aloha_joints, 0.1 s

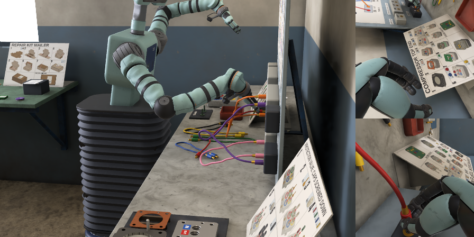R joints 46 43 -18 92 93 -75 -55, 612 -191 131, 63 2 -78, -3 100 -1, 8, tips 12 27 105, 17 49 106, 4 47 105. L joints 72 120 -52 99 157 -63 -68, 475 461 387, 58 21 -79, -34 94 0, 27, tips 13 -19 104, 18 -59 105, 3 -59 105. Torso joints 213. Base. Camera 656 -2154 659, -18 94 -28, 98 19 -2
[1.257, 2.086, -0.913, 1.722, 2.734, -1.101, -1.185, 0.34, 0.013, -0.019, 0.104, 0.018, -0.059, 0.105, 0.003, -0.059, 0.105, 0.802, 0.753, -0.318, 1.614, 1.632, -1.317, -0.956, 0.10, 0.012, 0.027, 0.105, 0.017, 0.049, 0.106, 0.004, 0.047, 0.105, 0.213, 0.000, 0.000, 0.000]

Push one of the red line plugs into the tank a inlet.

[1.257, 2.087, -0.913, 1.722, 2.736, -1.101, -1.186, 0.34, 0.013, -0.019, 0.104, 0.018, -0.059, 0.105, 0.003, -0.059, 0.105, 0.816, 0.746, -0.320, 1.590, 1.633, -1.316, -0.968, 0.00, 0.013, 0.042, 0.100, 0.016, 0.037, 0.101, 0.003, 0.043, 0.103, 0.213, 0.000, 0.000, 0.000]
